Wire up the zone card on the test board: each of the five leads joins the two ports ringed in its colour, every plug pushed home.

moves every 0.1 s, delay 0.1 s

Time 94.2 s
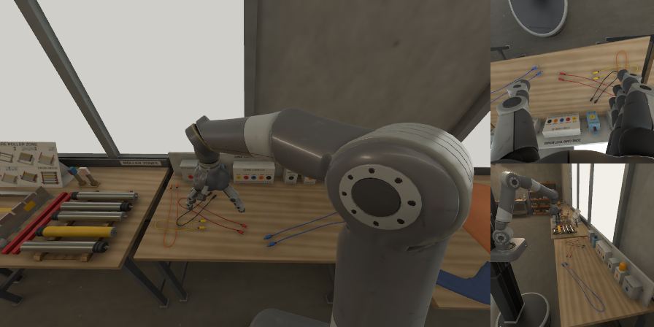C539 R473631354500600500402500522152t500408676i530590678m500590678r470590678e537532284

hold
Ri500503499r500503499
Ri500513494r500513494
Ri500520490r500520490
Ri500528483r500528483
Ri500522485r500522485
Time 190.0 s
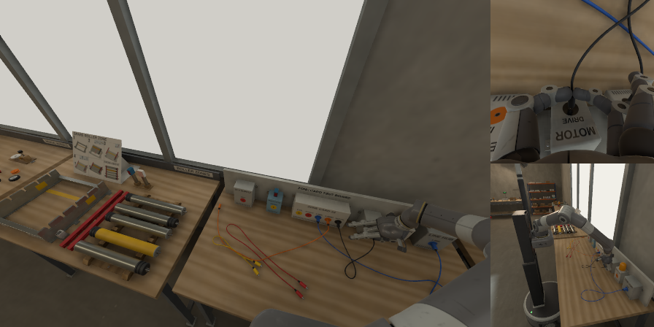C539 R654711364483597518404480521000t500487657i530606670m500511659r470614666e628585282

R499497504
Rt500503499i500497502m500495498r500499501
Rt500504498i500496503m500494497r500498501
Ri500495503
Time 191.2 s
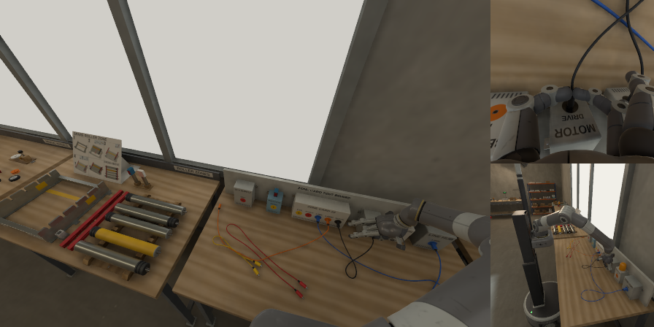C539 R654710366483597518404480521000t500488658i530602673m500511660r470604672e627586283

Ri500496502m500486492r500494503
R501497507501500500500
Rt500509494i500496502r500496502
R501497507
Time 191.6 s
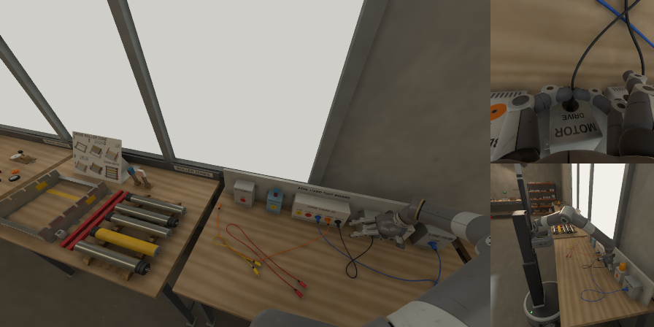C539 R655711367483597517405479522000t500488658i530598675m500511660r470598675e627587284

hold
R500498504
R499498501i500499500
R499498500t500505496i500507496m500491494r500506497
Rt500497498i500517491m500501498r500517491
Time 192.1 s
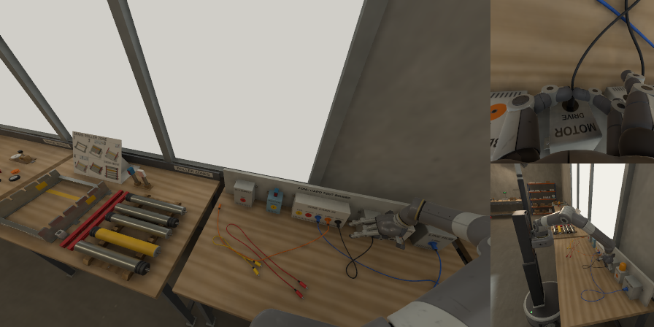C539 R655711366483597518405479522000t500488658i530595676m500511660r470596676e627586283

Rt500491500i500522487m500508500r500526483
Rt500491501i500519487m500509501r500522484
Rt500492501i500512491r500513490
Rt500494500i500509492r500506495
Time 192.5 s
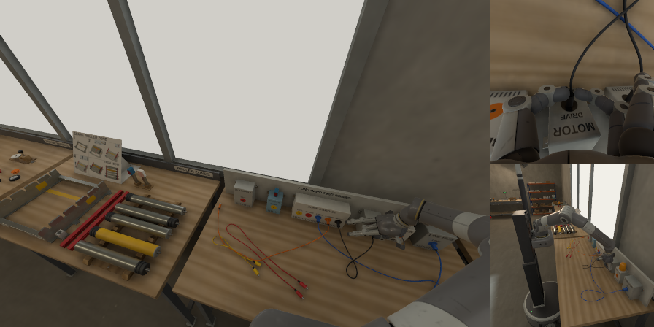C539 R654710366483597518405479521010t500482658i530616664m500516660r470619662e627586283

Rt500498499m500501500
R500499499t500501500
R501493497
R501486493
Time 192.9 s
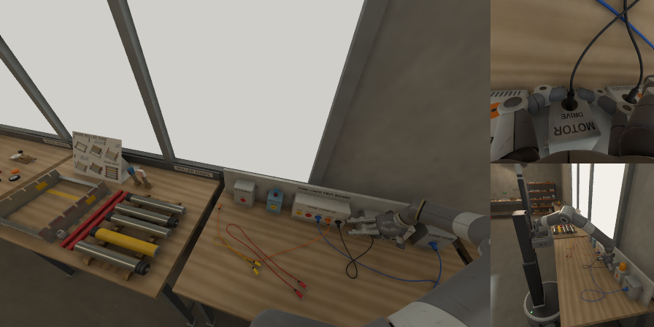C539 R654710366483597518405479521018t500478658i530624657m500519660r470625657e627586283

R497484487
R491487482
R479489481500499500500
R466489485499499500500
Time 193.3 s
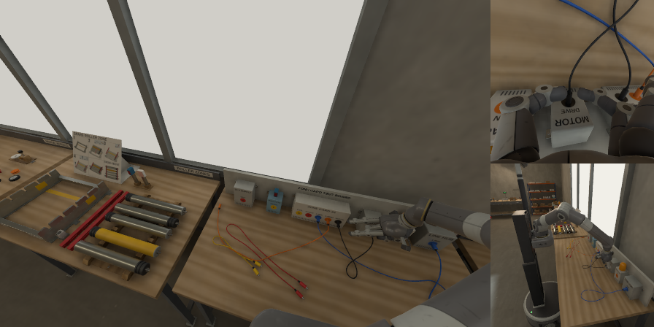C539 R653704361483597518404480521016t500479658i530625657m500519660r470625657e626579278

R453490499498498499500
R445493514498498499500
R441495522498498500500
R441496522498498500500
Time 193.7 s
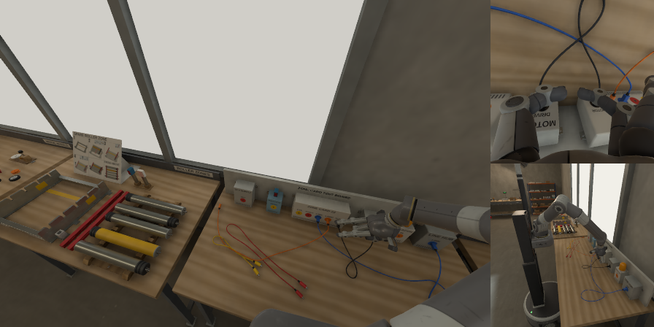C539 R634700360484597516404481519016t500479658i530625656m500519660r470625657e619568279

R440496521498497499500
R439497521
R439498520499498500500
R440498518498498500500
